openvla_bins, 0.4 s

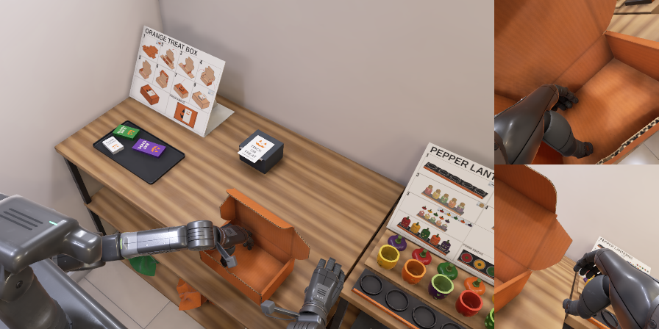R 189 296 1138, 18 10 98, 40 -92 2, 55, tips 15 12 124, 21 82 125, 4 82 125, -13 82 122, -27 85 109. L -30 270 1304, 1 67 74, -74 50 -44, 77, tips 14 0 124, 21 -92 125, 3 -90 124, -13 -92 121, -28 -94 108. Base. Camera 1958, -1 -68 -74

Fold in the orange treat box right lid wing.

124 106 156 148 145 154 146 128 128 128 128 128 128 128 128 128 128 128 128 128 128 128 128 128 128 128 128 128 197 128 128 128 128 128 128 128 128 128 128 128 128 128 128 128 128 128 128
